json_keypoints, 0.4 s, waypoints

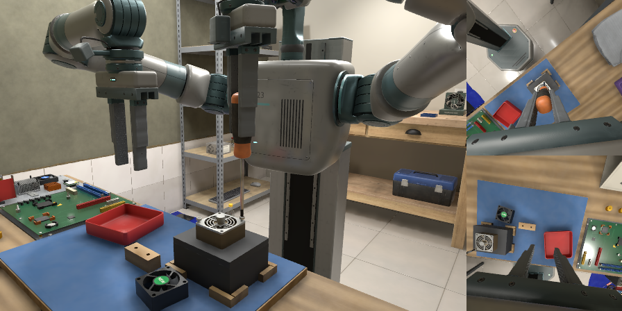R 530 -109 184, 0 0 -100, -10 -99 0, 50. L 501 122 265, 0 0 -100, 57 82 0, 29. Base. Camera 941 401 340, -81 -54 -23, -56 83 0
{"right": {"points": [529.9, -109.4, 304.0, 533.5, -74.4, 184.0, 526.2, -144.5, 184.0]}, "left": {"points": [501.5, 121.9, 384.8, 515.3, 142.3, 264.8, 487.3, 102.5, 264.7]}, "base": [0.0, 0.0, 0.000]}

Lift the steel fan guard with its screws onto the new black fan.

{"right": {"points": [529.8, -109.3, 303.9, 533.3, -74.4, 183.9, 526.0, -144.4, 183.9]}, "left": {"points": [501.4, 123.4, 383.0, 497.8, 132.6, 263.0, 505.5, 114.1, 263.1]}}
